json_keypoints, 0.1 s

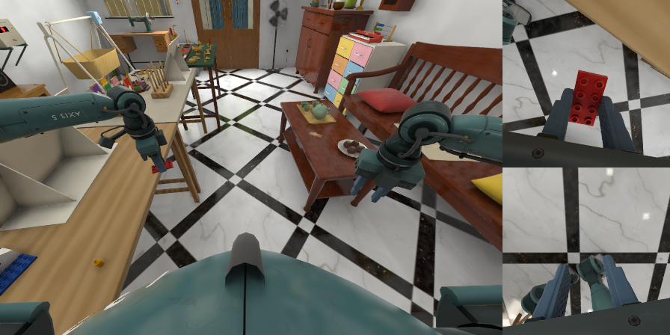R 357 -307 146, 0 0 -100, -45 -89 0, 39. L 501 280 125, 1 0 -100, 90 43 0, 31. Base. Head -1 46. Camera 109 -2 509, 69 -2 -72, -3 -100 0
{"right": {"points": [357.5, -307.4, 265.5, 370.3, -281.3, 145.5, 344.0, -333.7, 145.6]}, "left": {"points": [500.1, 279.7, 245.2, 523.8, 290.5, 125.3, 477.8, 268.8, 125.1]}, "base": [0.0, 0.0, 0.000], "head": [-0.026, 0.803]}

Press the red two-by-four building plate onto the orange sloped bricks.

{"right": {"points": [358.5, -307.1, 265.3, 371.0, -281.1, 145.2, 344.8, -333.5, 145.4]}, "left": {"points": [500.9, 280.1, 244.6, 510.5, 284.2, 124.6, 492.4, 275.6, 124.6]}, "base": [-30.0, -2.2, -0.024]}
